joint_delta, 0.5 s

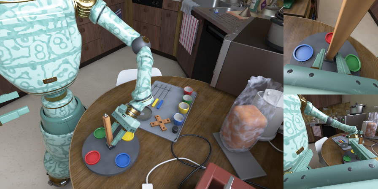R joints 30 48 -35 107 -68 79 -110, 376 -107 262, -22 97 -7, 97 22 11, 110. L joints 50 42 -65 80 122 -54 122, 514 132 63, 13 -77 -63, -99 -16 -1, 33. Torso joints 327. Base. Camera 938 8 648, -65 41 -64, 52 85 1

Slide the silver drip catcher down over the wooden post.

L524568496568477458495500 B500500500
